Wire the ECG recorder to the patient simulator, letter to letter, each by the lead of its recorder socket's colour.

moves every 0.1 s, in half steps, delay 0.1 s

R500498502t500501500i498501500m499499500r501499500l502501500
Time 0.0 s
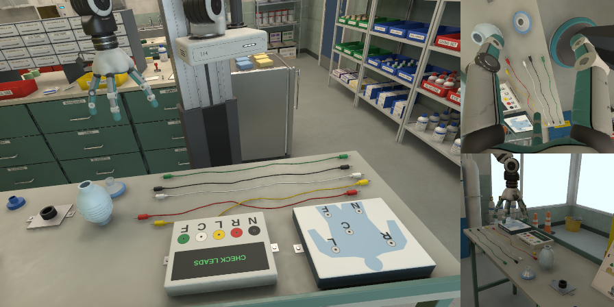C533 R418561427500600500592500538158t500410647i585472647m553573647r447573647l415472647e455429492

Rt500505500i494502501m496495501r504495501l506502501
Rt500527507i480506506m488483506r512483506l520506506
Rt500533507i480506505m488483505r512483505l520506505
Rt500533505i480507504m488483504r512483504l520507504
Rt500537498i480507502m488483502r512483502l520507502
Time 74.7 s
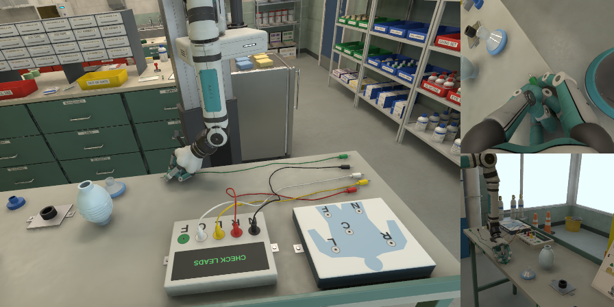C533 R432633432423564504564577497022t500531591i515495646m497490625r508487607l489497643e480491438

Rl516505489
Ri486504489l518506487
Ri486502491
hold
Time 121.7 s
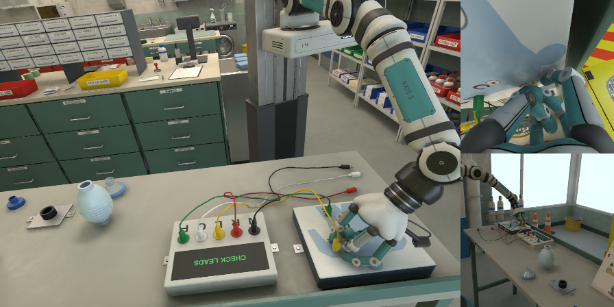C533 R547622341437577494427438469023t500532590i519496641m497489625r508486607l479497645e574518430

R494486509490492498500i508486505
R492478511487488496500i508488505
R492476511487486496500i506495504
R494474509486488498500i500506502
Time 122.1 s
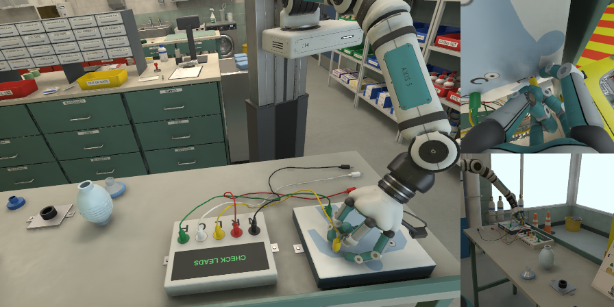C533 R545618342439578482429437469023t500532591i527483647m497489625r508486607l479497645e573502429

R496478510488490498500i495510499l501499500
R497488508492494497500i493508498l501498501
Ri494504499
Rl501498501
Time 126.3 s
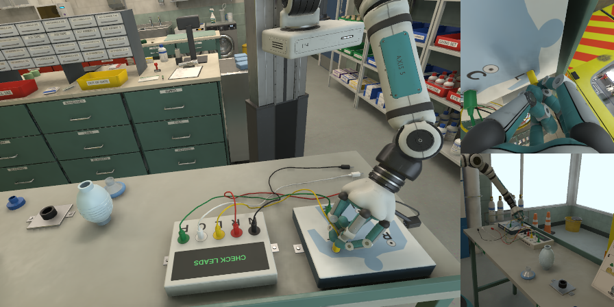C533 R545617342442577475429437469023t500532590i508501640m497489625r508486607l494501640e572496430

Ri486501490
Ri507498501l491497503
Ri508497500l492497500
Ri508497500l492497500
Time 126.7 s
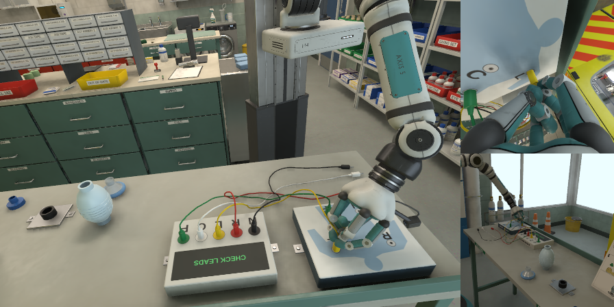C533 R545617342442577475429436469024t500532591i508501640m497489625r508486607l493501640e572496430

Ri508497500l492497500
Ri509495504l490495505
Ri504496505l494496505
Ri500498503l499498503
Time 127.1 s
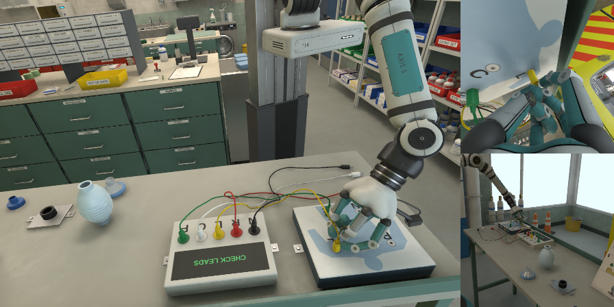C533 R545617343442577475429436469023t500532590i518497641m497489625r508486607l483497641e573495430

Ri498499503l501499503
Ri499499502
hold
Ri500500501
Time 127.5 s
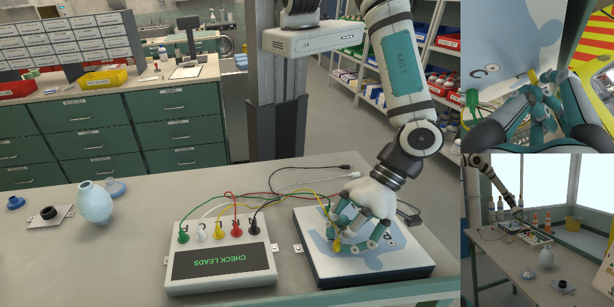C533 R545617343442577475429436469023t500532590i519494646m497489625r508486607l480494646e573495430

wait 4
R498500502
hold
hold
R500498502
hold
R502496502
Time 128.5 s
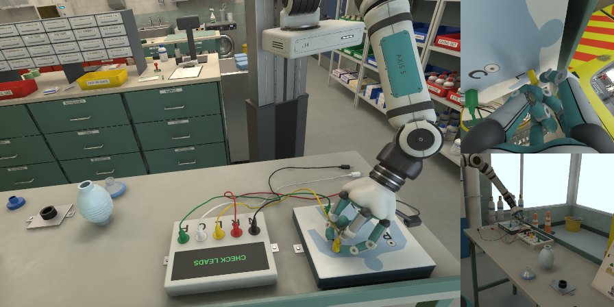C533 R545617343442577475429436469024t500532591i519494647m497489625r508486607l481494646e573496430

R503480505504502490500
R509460508509506481500
R514442514511508471500
R520436524512508467500
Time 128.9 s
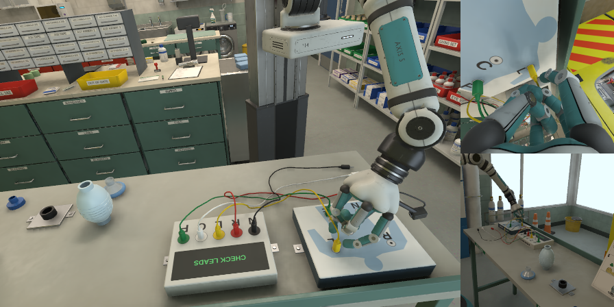C533 R547610344451585481421447469023t500532590i519494647m497489625r508486607l481494646e570487431

R524438539512508465500
R530450554514508464500
R531466566514508464500
R530480572512508464500
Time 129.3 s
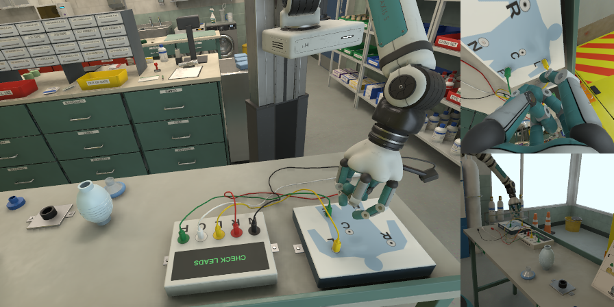C533 R553600353470595490410469470024t500532590i519494647m497489625r508486607l481494646e567475435

R527494578512508464500
R526502577512508464500
R525512579512508464500
R523516579510508463500
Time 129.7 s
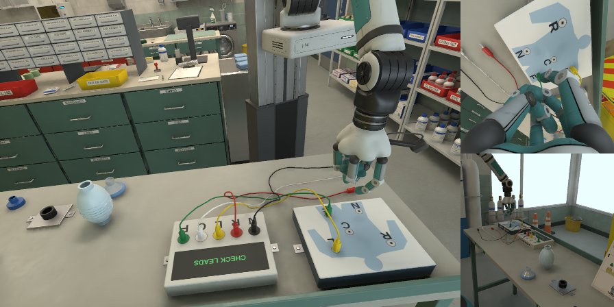C533 R560600369496600498404495474023t500532590i519494647m497489625r508486607l481494646e563464440

R523522581510508463500
R523524579508508463500
R523526579508508463500
R521528579508508463500
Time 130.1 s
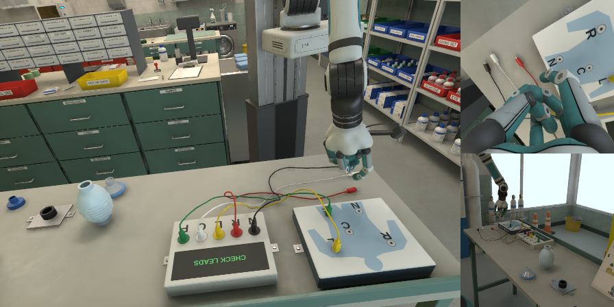C533 R566605386522597504405523480023t500532590i519494647m497489625r508486607l481494646e557461443

R522530577508508463500
R524532575506508463500
R526536573506508463500
R525540571506508465500
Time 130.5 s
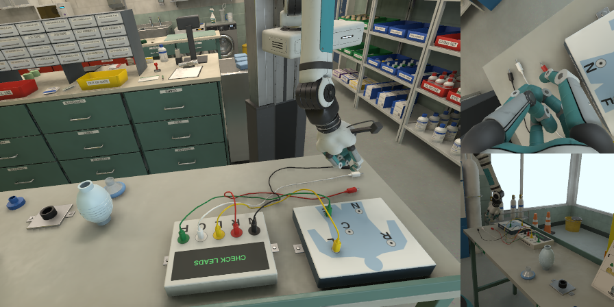C533 R572611402548587507414549487023t500532590i519494647m497489625r508486607l481494646e550464442

R523544559504508464500
R519544544502508464500
R514540527501506468500
R510532514502504474500
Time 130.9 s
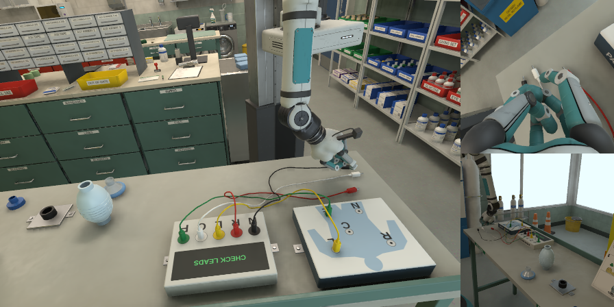C533 R578620413570571506429570494023t500532590i519494647m497489625r508486607l481494646e542476437

R505520507503502484500
R501506504501502494500
hold
hold
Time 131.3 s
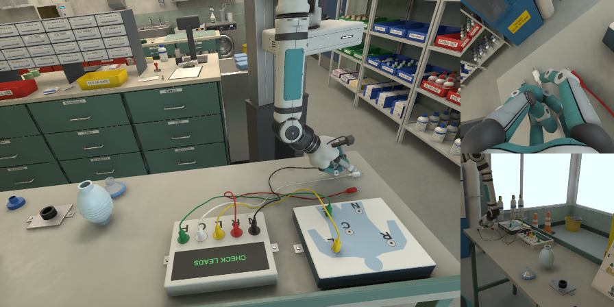C533 R579624414576564505436577496023t500532591i519494647m497489625r508486607l481494646e538485435

R512510504
R523522508
R529530509
R525532508
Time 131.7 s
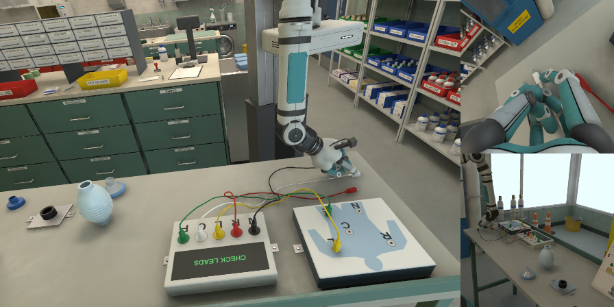C533 R583628415576564506436577496023t500532590i519494647m497489625r508486607l481494646e540488433

R517528507
R510520504
R504510503
hold
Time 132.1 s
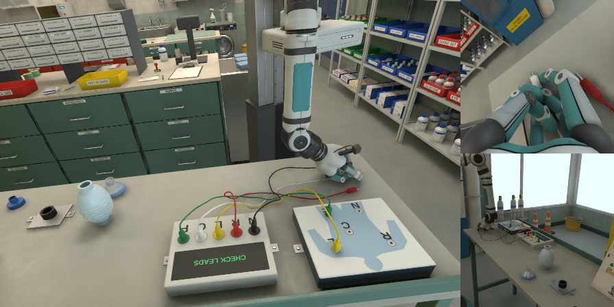C533 R585633416576564506436577496024t500532591i519494647m497489625r508486607l481494646e542492432

hold
R500498502500502500500l508502500
Ri487504495l517505490
Ri483505490l502501498
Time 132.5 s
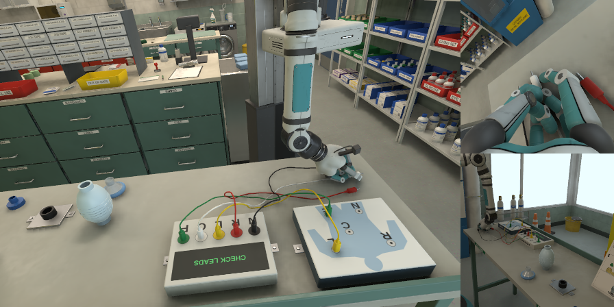C533 R585633416576564505436577497023t500532590i519494647m497489625r508486607l484494647e542493432

Ri483505490l498500501
Ri484505489l513503493
Ri485505488l519505488
Ri485504488
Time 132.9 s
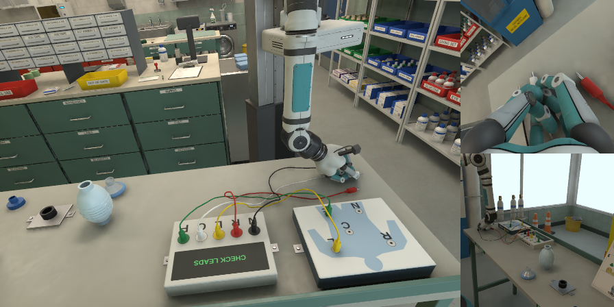C533 R585633416576564505436577497024t500532591i509499641m497489625r508486607l485496645e542493432

Ri484503488l518505488
Rl516504489
Rl516503489
hold
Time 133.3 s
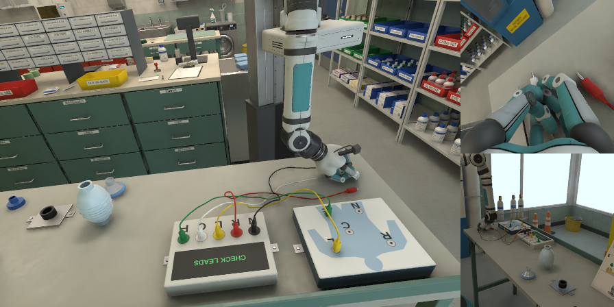C533 R585633416576564505436577497023t500532590i509500641m497489625r508486607l486497644e542493432

hold
R500474502498496512500
R502446500498494522500
R503422496497492530500
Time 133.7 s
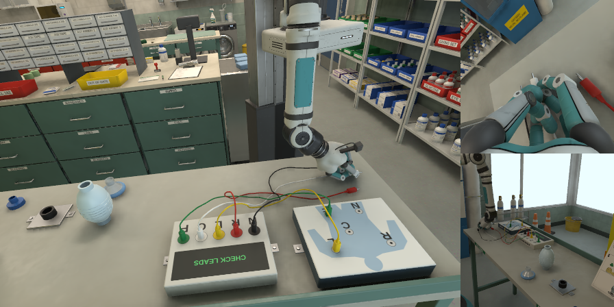C533 R585629416573568506432573495023t500532590i509501640m497489625r508486607l486498644e543490433

R503408496498492534500
R500398490498492536500
R497396483498490536500
R491398472496490536500
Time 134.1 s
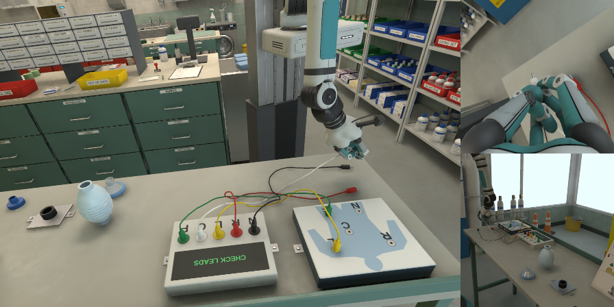C533 R585610414553585508416553490023t500532590i509501640m497489625r508486607l485498644e553464441

R485404459496490536500
R479418444496490536500
R473432431496492538500
R467450419496492538500
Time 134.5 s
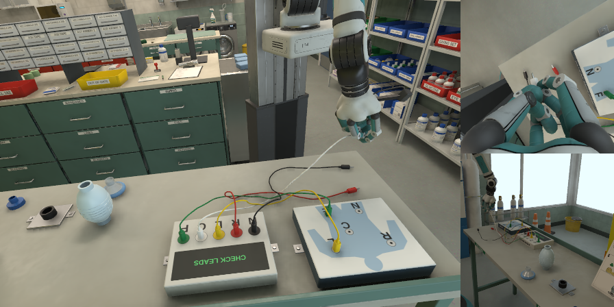C533 R579590401524597507405525481023t500532590i509501640m497489625r508486607l485498644e563446455

R464466415494492535500
R462482411494492535500
R462496410492492537500
R462508410492492537500
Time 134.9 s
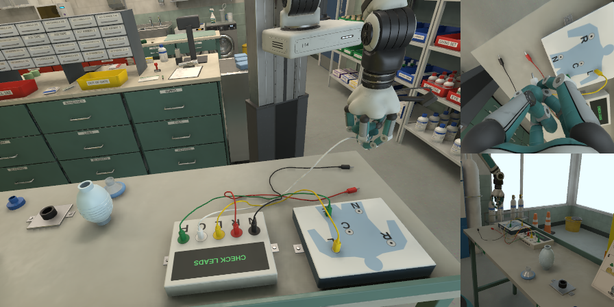C533 R572585384501600504403502475024t500532591i509501640m497489625r508486607l485498644e566448453

R462516412492492537500
R464530415490492537500
R467544421490492537500
R472562435490492535500
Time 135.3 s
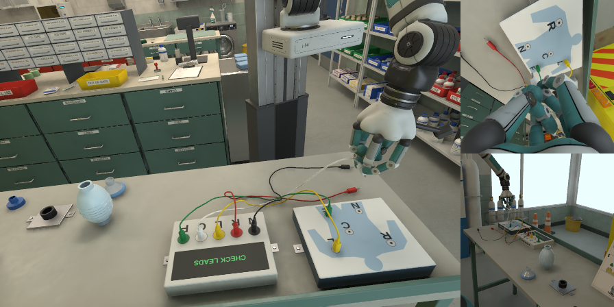C533 R564590365474597497408475470023t500532590i509501640m497489625r508486607l485498644e570459444

R478576450488492535500
R487582469488492536500
R494580487486492536500
R500566500487492530500
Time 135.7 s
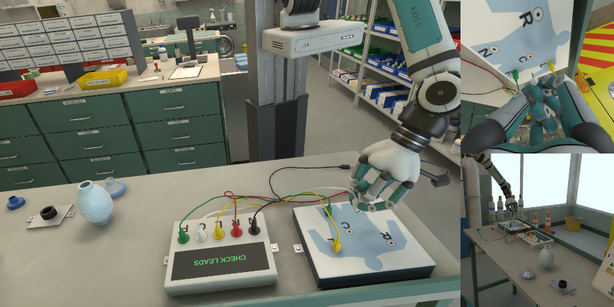C533 R559605354451586488420449469024t500532591i509501640m497489625r508486607l486498644e576478435

R501550506490494525500
R501528506495496515500
hold
hold
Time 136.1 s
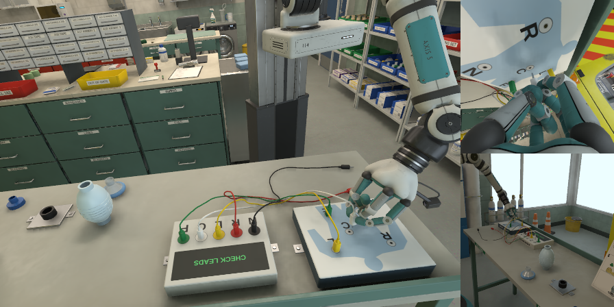C533 R559613354439577481429436469023t500532590i509501640m497489625r508486607l486498644e582489433

hold
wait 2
R497500504
R497502504
hold
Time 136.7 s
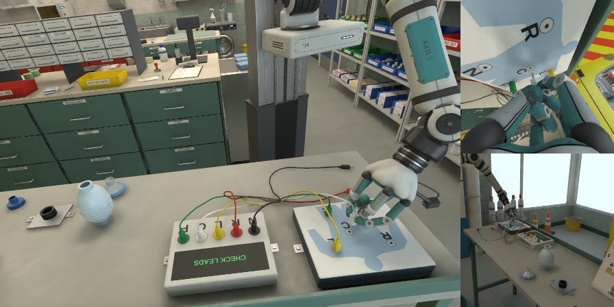C533 R559614354439577481429436469024t500532591i509501640m497489625r508486607l486498644e582490433

hold
hold
R498504500502502498500
R496512499
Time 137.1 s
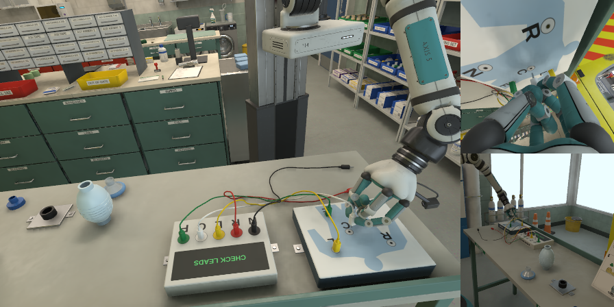C533 R559614354439577482429437469023t500532590i509501640m497489625r508486607l486498644e581491433

R496516499502502498500
R498516500
R500516502
R500514502
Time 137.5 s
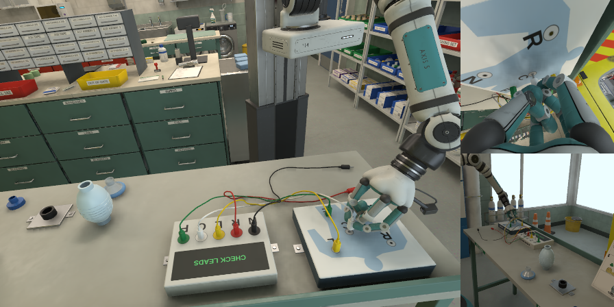C533 R559618354439578483428437469024t500532591i508502640m497489625r508486607l485499643e581494432

R500510502
hold
hold
hold
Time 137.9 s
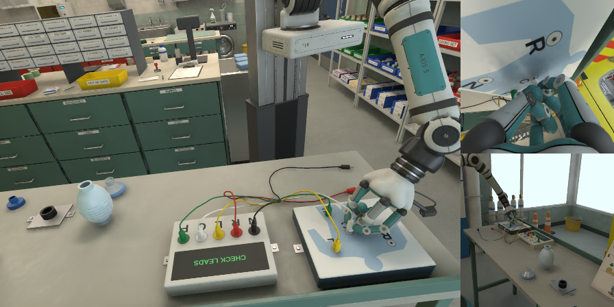C533 R559619354439578483428437469023t500532590i508502640m497489625r508486607l485500643e581495432

R497506504
R497510504
R499514504
R499516504
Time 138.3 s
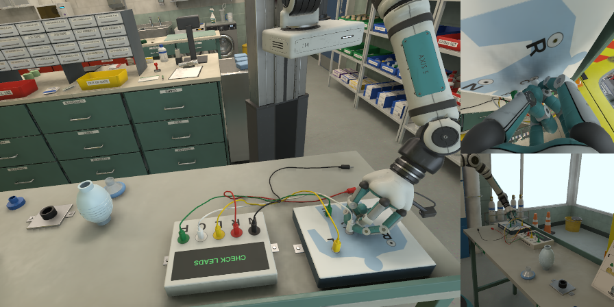C533 R559620354439578483428437469024t500532590i508504639m497489625r508486607l486501643e581496432

R497516506500500500500
R497518506
hold
hold
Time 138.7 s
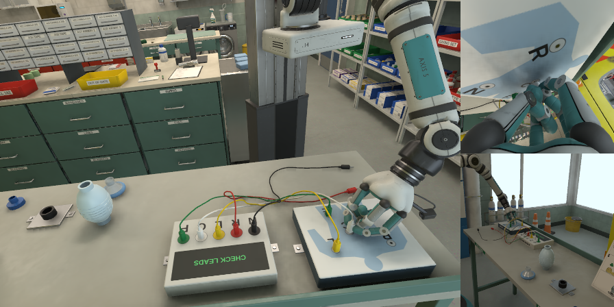C533 R559622354439577483429437469023t500532590i509505639m497489625r508486607l486504641e582497431

hold
R493502503
R491494503
R494494501
hold
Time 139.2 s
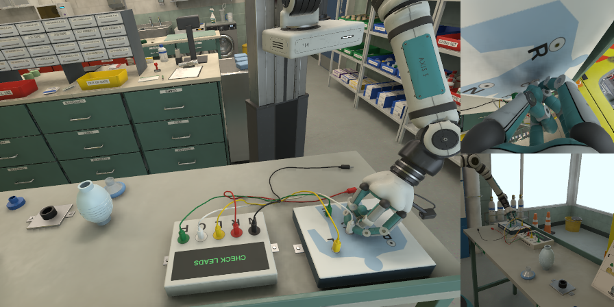C533 R559621354439577483429437469024t500532590i509503640m497489625r508486607l486503642e582497432

hold
Ri508496500l492496500
Rl493495500
Ri507495500l493494500
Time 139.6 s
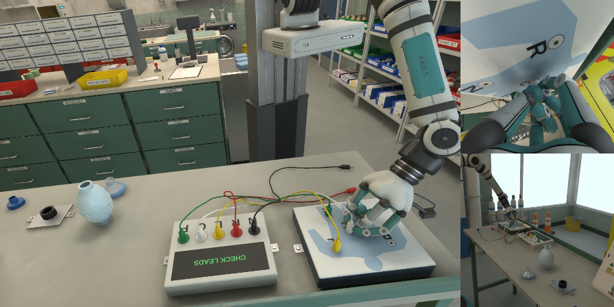C533 R559621354439578483429437469023t500532590i511501639m497489625r508486607l484500642e581497432

R498498502i511494503l491495501
Ri507495505l497497503
Ri502498504l502499503
Ri498499503l506500502
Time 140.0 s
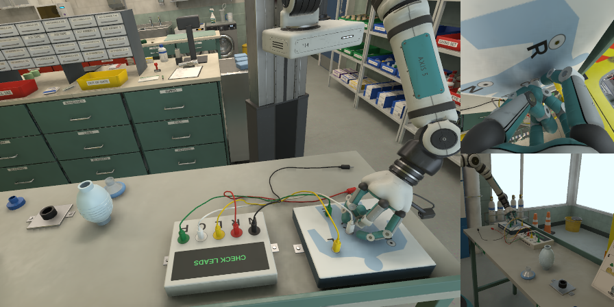C533 R559621354439578483429437469024t500532590i521495643m497489625r508486607l476494644e581497431

Ri498500502l504500502
Ri499499502
hold
Ri500499501
Ri500499502
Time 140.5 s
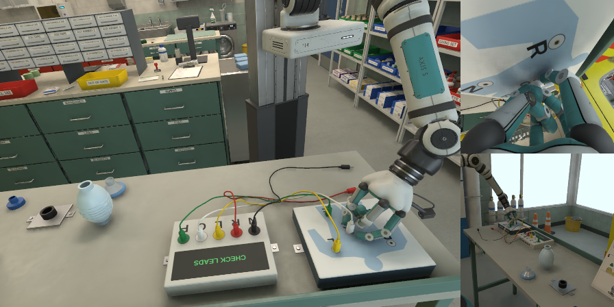C533 R559621354439578483429437469023t500532590i519494646m497489625r508486607l480494646e581496432

R498498502i501498502
R495492503498498500500i501498502
R493484503496496499500i502497502
R491480503494496499500i502499500
R491480503492496499500i500501499
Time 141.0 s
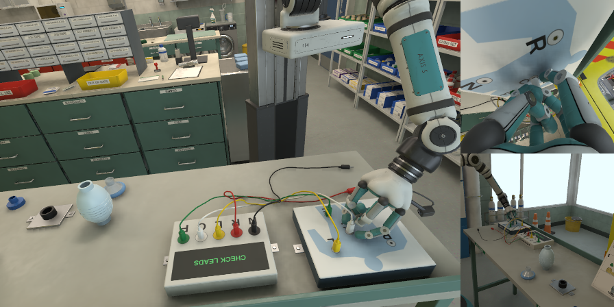C533 R558619354440577481429437469024t500532590i520493648m497489625r508486607l480494646e581494432

R493482503492496497500
R495486503494496497500
R497492504
hold
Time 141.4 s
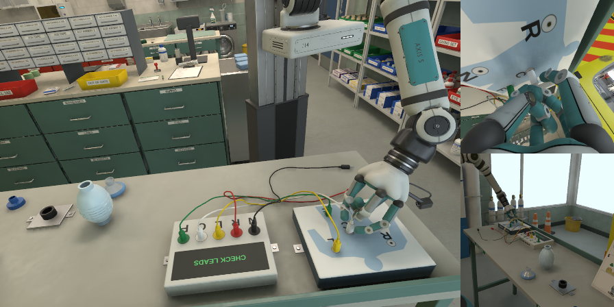C533 R557616354442577475429437470023t500532590i520493647m497489625r508486607l480494646e580488433

hold
R498498502
hold
R498496500
R498496500
hold
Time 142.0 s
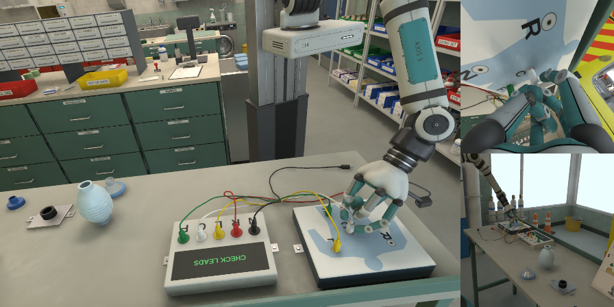C533 R557615354442577475429437470024t500532591i520493647m497489625r508486607l480494646e580488433

R498498502
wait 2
Ri489504497l511503497
Ri483506490l517505490
Ri483506490l517505490
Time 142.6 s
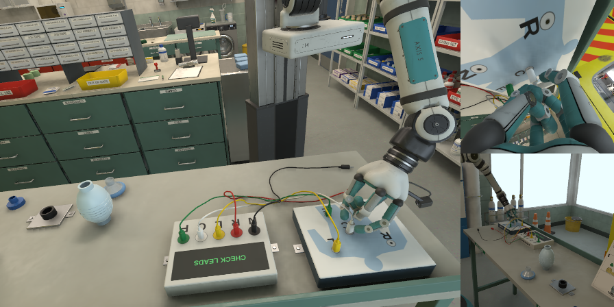C533 R557615354442577475429437470023t500532590i518494647m497489625r508486607l482495646e580488433

Ri484505489l516505489
Ri484504488l516504488
Rl516503488
hold
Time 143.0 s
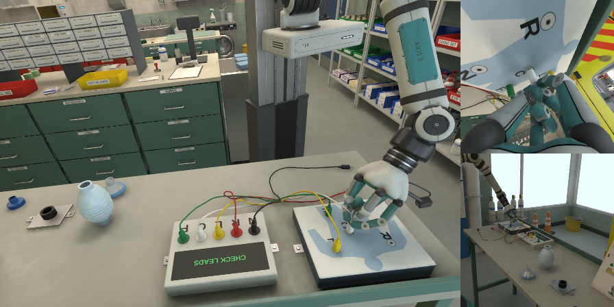C533 R557615354442577475429437470024t500532591i510498643m497489625r508486607l490499642e580488433

Ri487501491l513501491
hold
Ri487500491
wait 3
R499504504
R499512504
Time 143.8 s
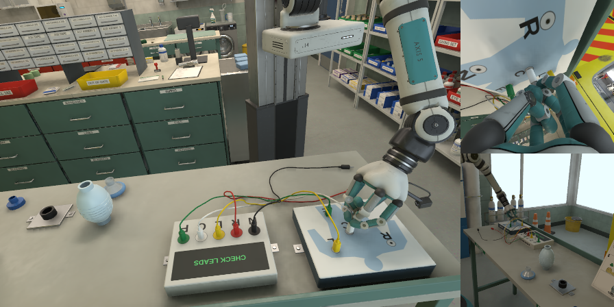C533 R557615354442577475429436470024t500532591i508499641m497489625r508486607l493499640e580488433

R499516506
R499520506500498500500
R499522506
R497526506
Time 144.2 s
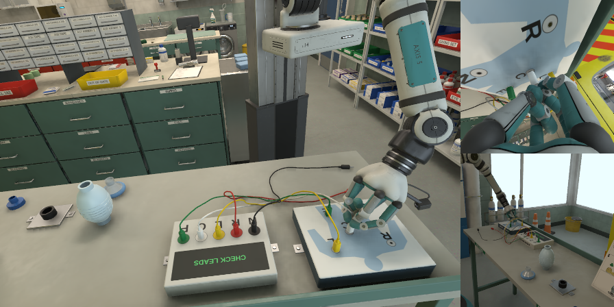C533 R557617354441577474429436470023t500532590i508503639m497489625r508486607l493503638e580489433

R497528508i488495494l511495495
R497524508i487495493l512496494
hold
R497522506
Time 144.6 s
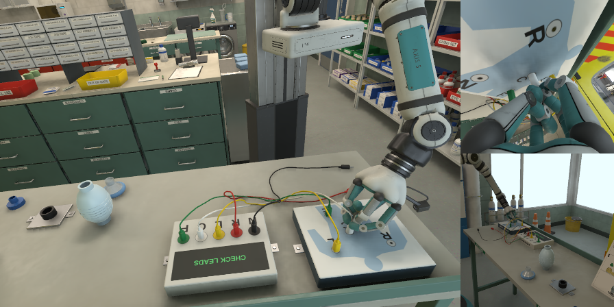C533 R557619354441577474429436470024t500532590i508506638m497489625r508486607l494506637e580491432

hold
hold
R497510506
R497500504
R497492504
